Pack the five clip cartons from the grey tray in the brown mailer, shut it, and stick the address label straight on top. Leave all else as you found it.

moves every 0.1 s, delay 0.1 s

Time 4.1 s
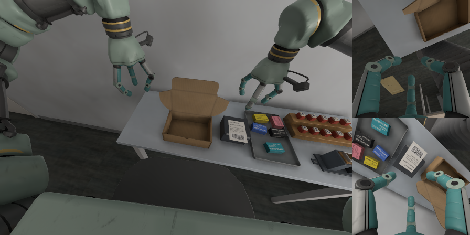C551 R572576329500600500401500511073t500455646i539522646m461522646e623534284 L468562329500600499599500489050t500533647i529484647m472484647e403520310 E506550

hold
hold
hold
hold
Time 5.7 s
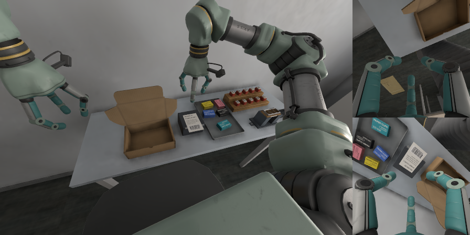C548 R519576350500600500406500465073t500455646i539522646m461522646e585535332 L426562304500600500594500535050t500533647i529484647m472484647e376521257 E480548

hold
R509505503 L498501505500496498500
R520511508500500499500 L495503513500492496500
R534521515501501499500 L492507524499487493500
R544528520501501498500 L489509533499483492500
R551533523501501498500 L488511538499480490500
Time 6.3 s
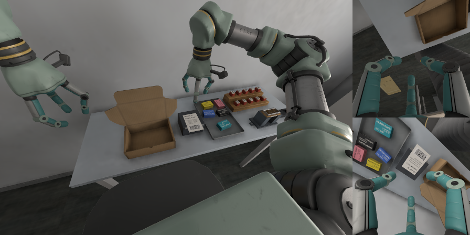C548 R526581353501600500406501466073t500455646i539522646m461522646e592539330 L425564309505600499590496543050t500533647i529484647m472484647e376525260 E480548

R554535524501501498500 L487511540499479490500
R555535525501501498500 L486511540499478489500
R554535525501501497500 L486511539499478489500
R554535525501501497500 L486512539499478489500
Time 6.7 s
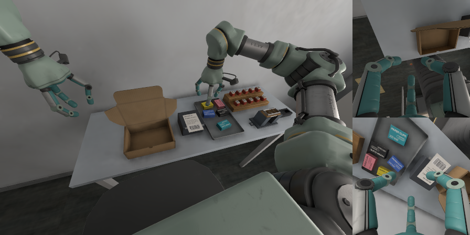C548 R541591360503600501406503467073t500455646i539522646m461522646e600543326 L421567320515599500578488561050t500533647i529484647m472484647e377529263 E480548

R554535524501501497500 L486512540499478489500
R555535524502501497500 L485512540499478490500
R554535524 L486512540499478490500
R550536523 L486512539499478490500
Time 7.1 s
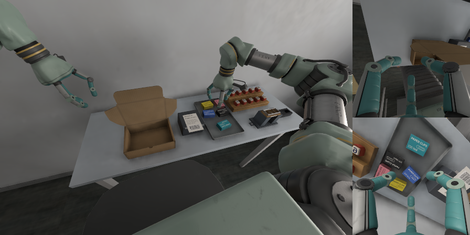C548 R559603368506600501406506467073t500455646i539522646m461522646e608549320 L417571334527596503559481579050t500533647i529484647m472484647e379535268 E480548

R544537519501500498500 L486512539500479489500
R531535513 L486512538500479489500
R518529507 L487511536500480490500
R507518502 L489509529499483492500
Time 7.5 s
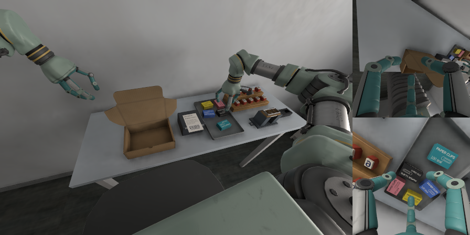C548 R574616376508600502406508468073t500455646i539522646m461522646e612554317 L413575348537592510535476591050t500533647i529484647m472484647e383540274 E480548

R502508500 L491506521500488494500
L495503511500493497500
L498500504
hold
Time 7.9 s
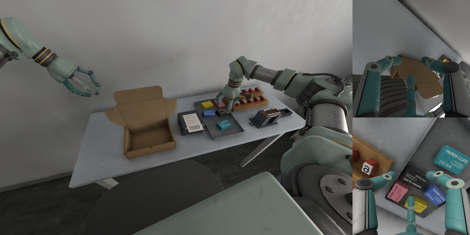C548 R576621376508600503406508468073t500455646i539522646m461522646e612556317 L410578356543589515518475595050t500533647i529484647m472484647e387542278 E480548

hold
hold
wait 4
R499509499t500508500i493496500m507496500
R499520499t500512500i490494500m510494500
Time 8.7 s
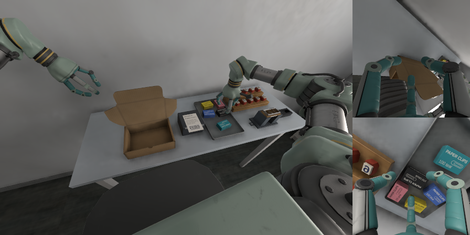C548 R576621377508600503406508468073t500455646i539522646m461522646e612556317 L410578357542589516517475595050t500533647i529484647m472484647e387542279 E480548

R499527499t500512500i490494500m510494500
R499525499t500501500i499500500m501500500
R499516499t500504499i494497499m506497499
Rt500503500i497499500m503499500
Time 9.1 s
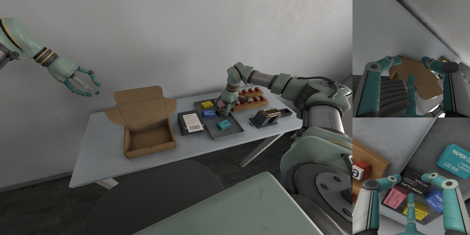C548 R576628377508600502406508468052t500467646i530517646m470517646e611559317 L410578357542589516517475595050t500533647i529484647m472484647e387542279 E480548

Rt500504500i496498500m504498500
Rt500501500i498499500m501499500
Rt500503499i494497498m506497498
Rt500507498i490495497m510495497
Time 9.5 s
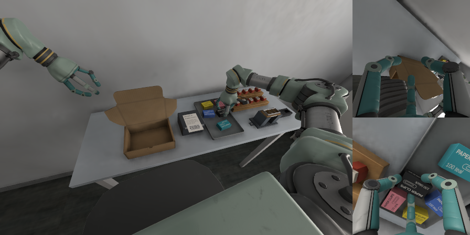C548 R576630377508600503406509468047t500469646i528515646m472515646e611560318 L410578357542589516517475595050t500533647i529484647m472484647e387542279 E480548

Rt500508497i489494496m511494496
R499498499
R499487498t500507498
R497475497
R488462491m511495497
R476457483
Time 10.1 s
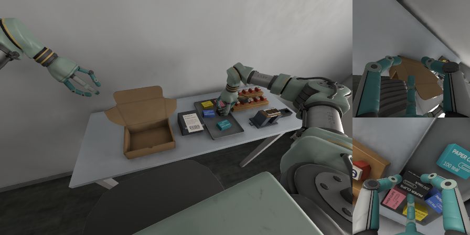C548 R575625376508600503406509468047t500469646i528515646m472515646e612558317 L410578357542589516517475595050t500533647i529484647m472484647e387542278 E480548

R462460474
R452467467500501500500
R445473463e485489513 Le504500504
R443476461
